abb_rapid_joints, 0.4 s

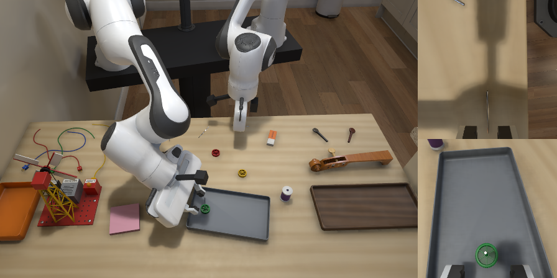R joints 9 65 2 61 62 38 83, 880 -163 44, 37 63 -68, 86 -50 1, 40. L joints 12 37 19 107 -18 39 -68, 607 38 39, 0 -1 -100, -94 35 0, 18. Camera 1274 -221 738, -64 15 -75, 23 97 -1
T_ROB_R: MoveAbsJ [8.6,65.2,2.2,60.8,62.1,37.6,82.9], vmax, fine, tool0;
T_ROB_R: g_MoveTo 39.9;
T_ROB_L: MoveAbsJ [11.8,37.2,19.5,107.3,-18.3,38.5,-68.5], vmax, fine, tool0;
T_ROB_L: g_MoveTo 17.8;

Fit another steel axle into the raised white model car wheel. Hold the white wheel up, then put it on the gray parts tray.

T_ROB_R: MoveAbsJ [6.5,48.9,3.0,84.0,68.4,29.0,79.7], vmax, fine, tool0;
T_ROB_L: MoveAbsJ [11.8,37.2,19.4,107.4,-18.3,38.4,-68.4], vmax, fine, tool0;
